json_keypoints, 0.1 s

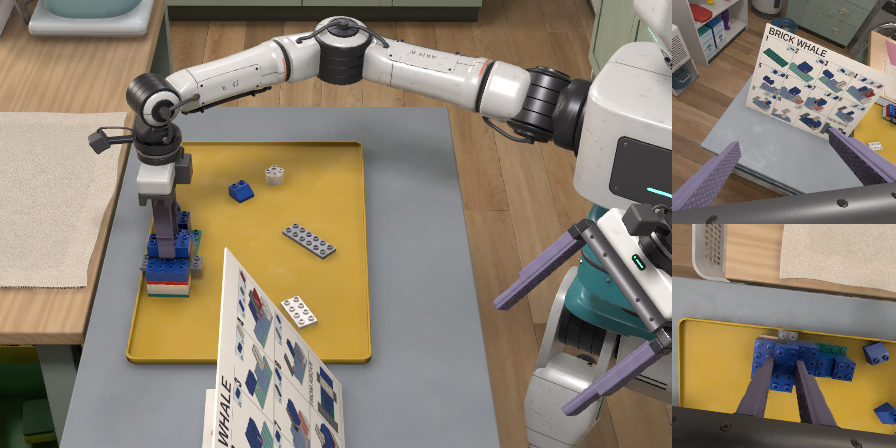R 359 -706 77, 0 0 -100, -88 -47 0, 30. L 541 -53 323, 38 -53 -76, -51 -81 30, 128. Base. Camera 1401 172 1185, -68 -38 -62, -49 87 1
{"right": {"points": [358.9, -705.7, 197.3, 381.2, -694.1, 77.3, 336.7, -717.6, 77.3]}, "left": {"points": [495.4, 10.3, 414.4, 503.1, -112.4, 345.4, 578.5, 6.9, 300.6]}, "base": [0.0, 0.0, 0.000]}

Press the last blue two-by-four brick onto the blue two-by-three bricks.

{"right": {"points": [359.0, -705.8, 191.6, 376.9, -696.4, 71.6, 341.2, -715.3, 71.6]}, "left": {"points": [495.3, 10.2, 414.5, 503.0, -112.4, 345.4, 578.4, 6.8, 300.6]}, "base": [0.1, 0.0, 0.000]}
